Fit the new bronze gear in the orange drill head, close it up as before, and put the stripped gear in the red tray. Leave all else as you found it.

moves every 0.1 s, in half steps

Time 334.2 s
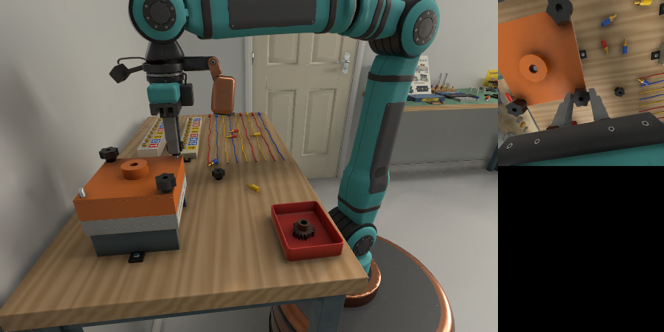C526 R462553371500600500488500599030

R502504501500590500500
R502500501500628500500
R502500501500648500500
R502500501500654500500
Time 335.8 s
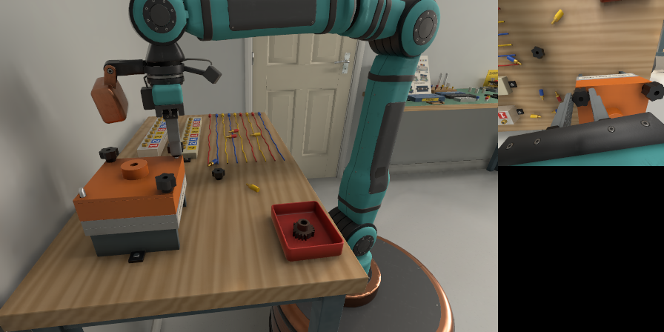C526 R463553372500600500527500404030

R500500500500658500500
R500500500500658500500
R500500500500656500500
R500500500500656500500
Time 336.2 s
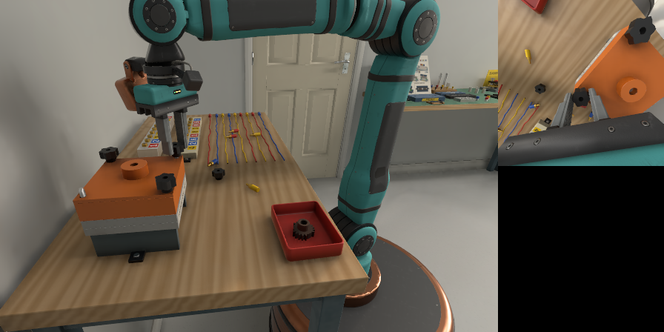C526 R463553371500600500440500420030

R500500500500656500500
R500500500500658500500
R500500500500658500500
R502500501500658500500
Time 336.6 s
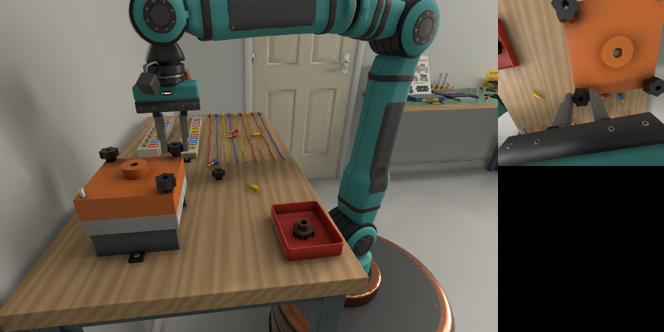C526 R463553371500600500400500490030

R502500501500656500500
R502500501500656500500
R502500501500650500500
R502500501500612500500
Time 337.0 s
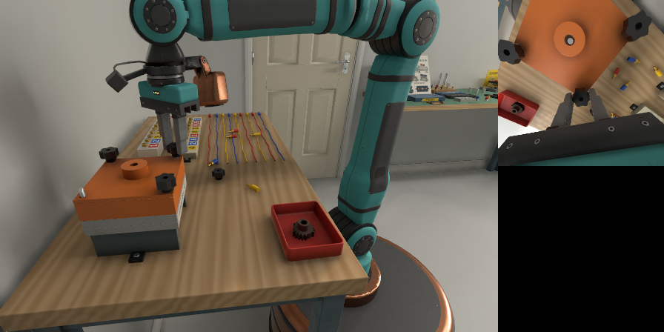C526 R463553371500600500418500557030

R502500501500568500500
hold
hold
hold
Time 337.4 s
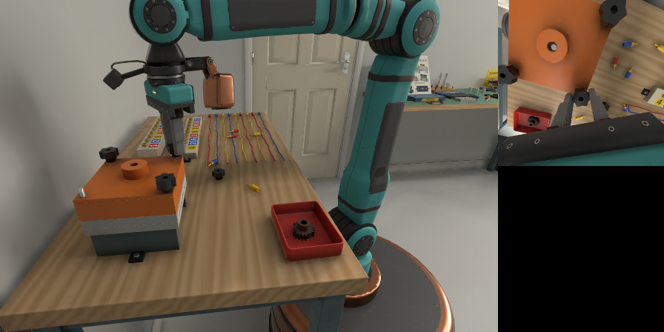C526 R463553371500600500439500579030

hold
R502500501500454500510
R502500501500408500500
R502500501500368500500
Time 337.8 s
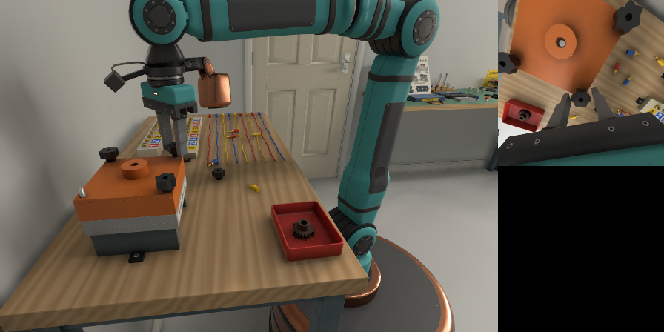C526 R462554371500600500421500561040

R502498501500350500500
R502498501500346500500
R502496501500344500500
R502496501500344500500
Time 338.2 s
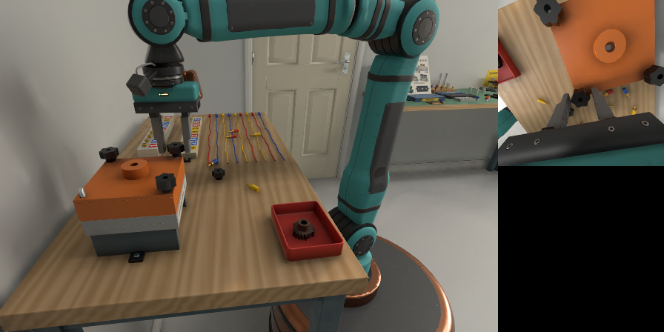C526 R462554371501600500400501496040

R502496501499344502500
R502498501499344502500
R503498502499344502500
R503498502500344500500
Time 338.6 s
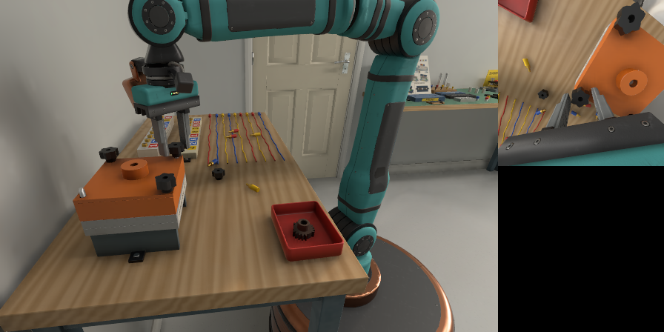C526 R462554372500600500443500418040

R503498502500342500500
R502496501500342500500
R502496501499342502500
R502496501499344502500
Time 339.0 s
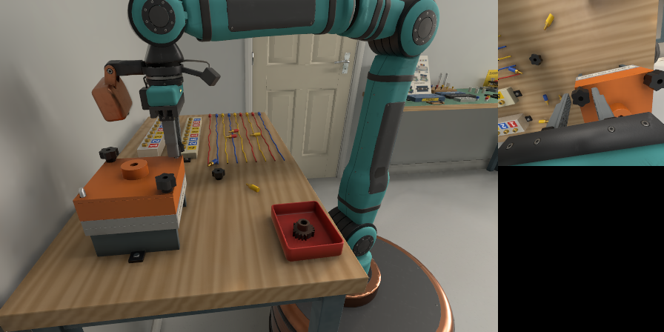C526 R462553371500600500522500402040

R502498501499344502500
R502498501500344500500
R502498501500344500500
R502498501500344500500
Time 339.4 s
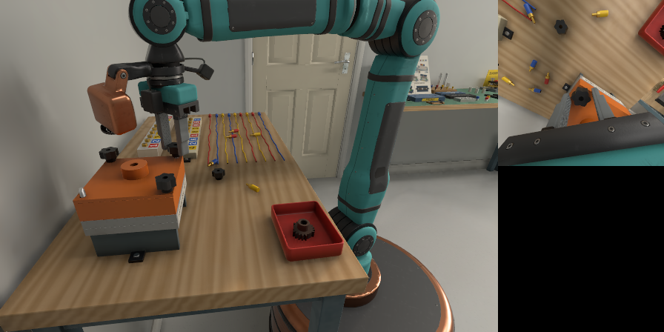C526 R462554371500600500581500441040

R502498501498344499500
R503496502498344499500
R503496502501344498500
R502496501500344500500
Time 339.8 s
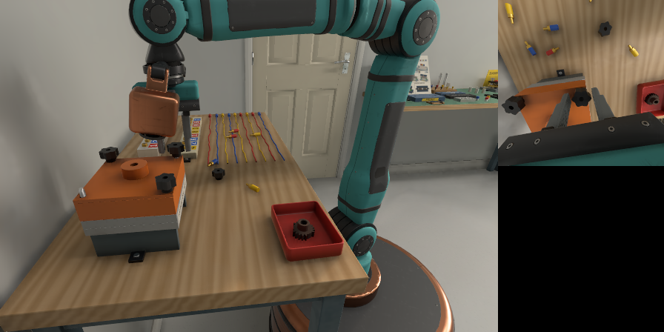C526 R463553372500600500596500529040

R502498501500344500500
R502498501500344500500
R502498501500342500500
R502498501500342500500
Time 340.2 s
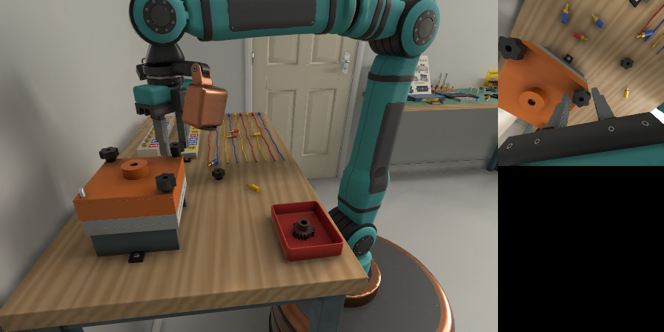C526 R462553372500600500544500590040

R502498501500350500500
R502498501500390500500
R503496499500434500500
hold
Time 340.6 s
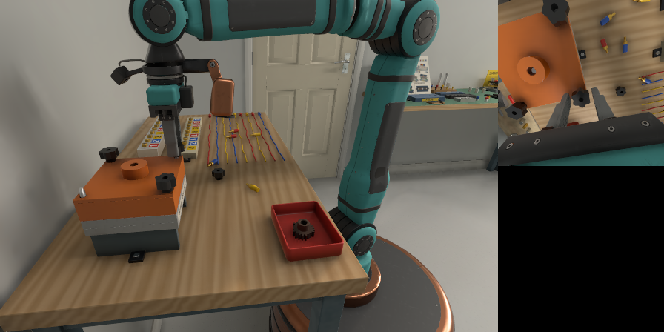C526 R462553371500600500488500599040

hold
R503498502
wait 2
R502498501
hold
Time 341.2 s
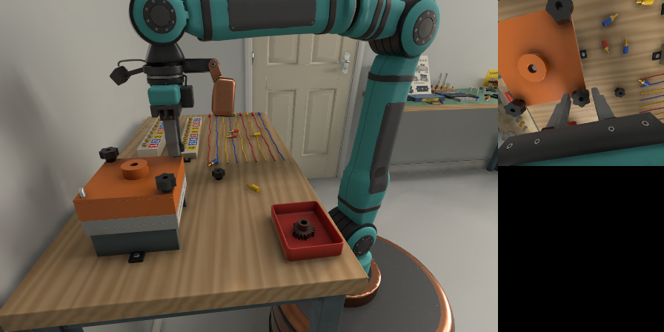C526 R463553371500600500486500599040

R502498501500526500460
R502498501500568500500
R502498501500612500500
R502498501500640500500
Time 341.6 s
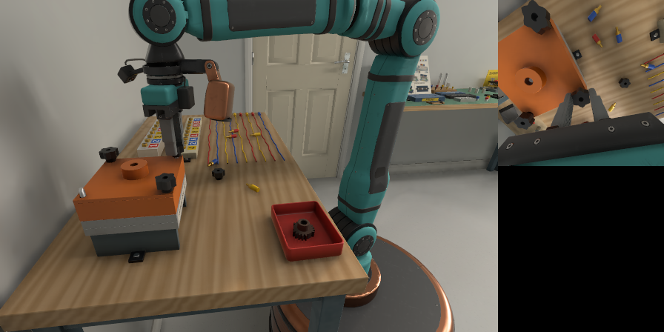C526 R462553372500600500520500598030

R502498501500652500500
R502498501500654500500
R503498499500656500500
R503498499500656500500
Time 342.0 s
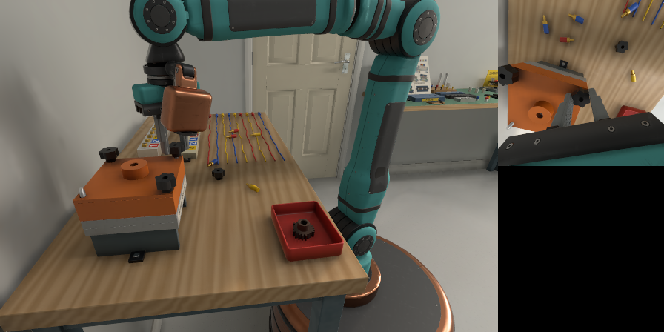C526 R463553372500600500579500561030

R503498499500656500500
R501498498500656500500
R501498498500656500500
R501498498500658500500
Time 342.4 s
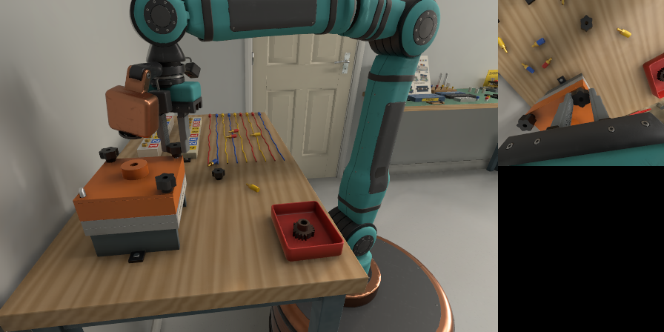C526 R463553372500600500597500474030

R500498500500658500500
R500498500500658500500
R500498500500656500500
R500498500500656500500
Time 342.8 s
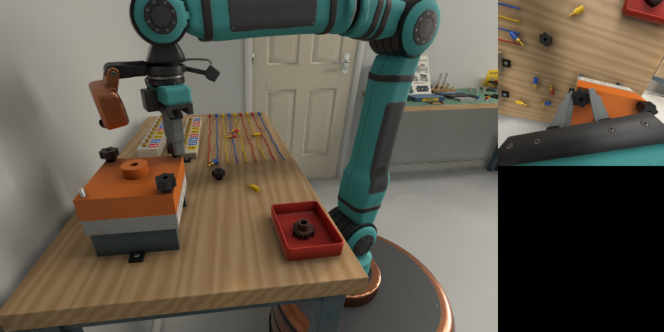C526 R463553372500600500555500416030

R500498500500656500500
R500498500500656500500
R500498500500656500500
R500498500500656500500
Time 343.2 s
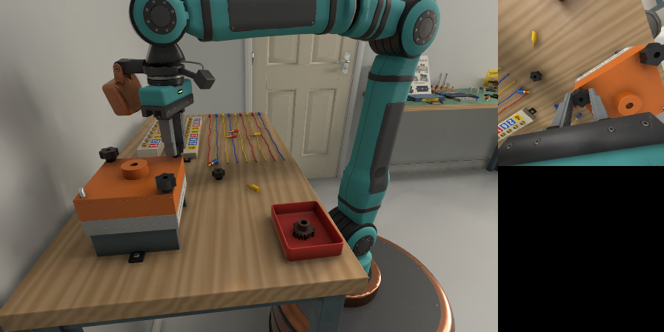C526 R463554371500600500467500406030

R500498500500658500500
R499498502500658500500
R499498502500658500500
R499498502502656501500
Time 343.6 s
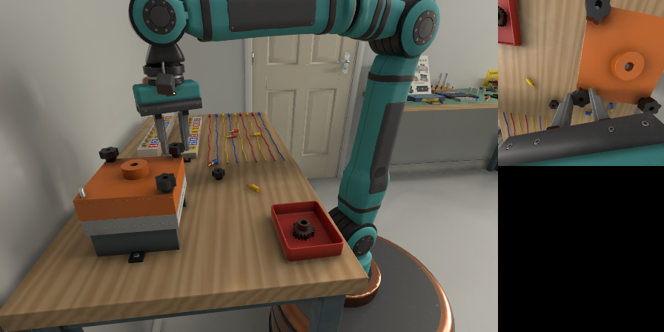C526 R463554371500600500408500461030

R499498502502656501500
R501498503502656501500
R501498503502656501500
R501498503502656501500
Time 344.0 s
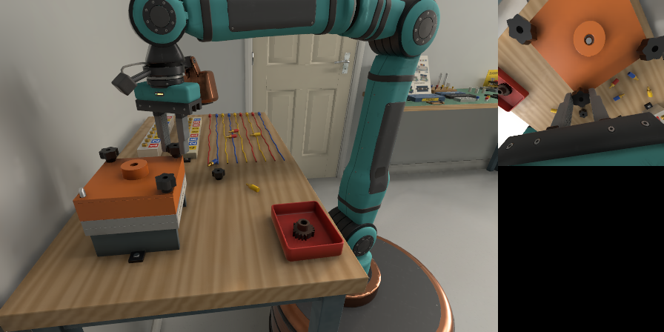C526 R463554371500600500408500540030

R501498503502632501500
R502498501500590500500
hold
hold
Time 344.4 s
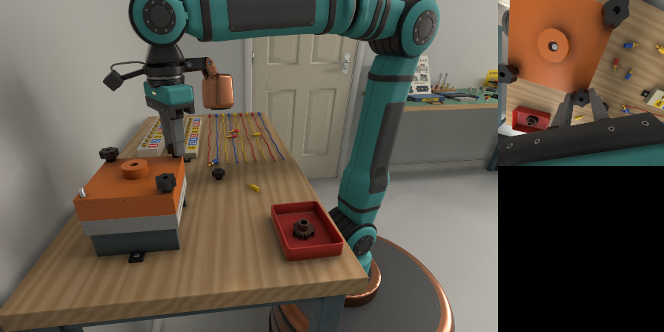C526 R462554371500600500437500577030

hold
hold
hold
R502498501502454501510
R502498501502408501500
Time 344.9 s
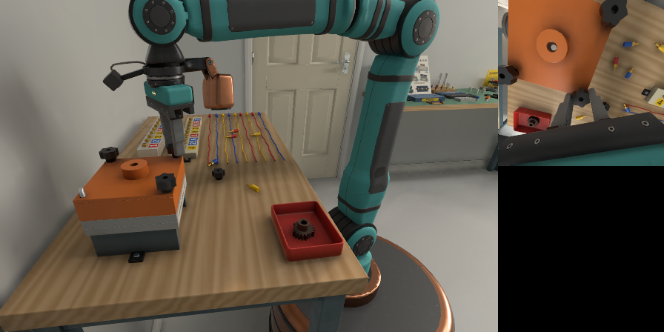C526 R462554371500600500436500577038

R502498501500368500500
R502498501500352500500
R502498501500346500500
R503498502500344500500
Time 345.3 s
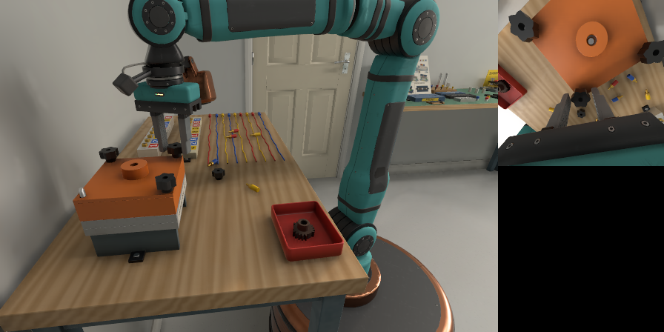C526 R462554371500600500404500526040

R503498502500344500500
R503498502500344500500
R502498501500344500500
R502496501500344500500
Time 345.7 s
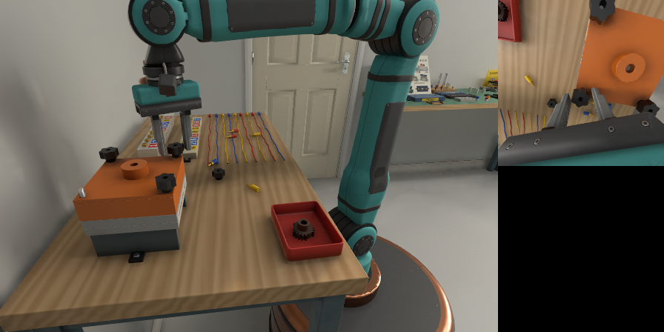C526 R463554371500600500421501439040

R502496501499342502500
R502496501499342502500
R503498502500342500500
R502498501500344500500
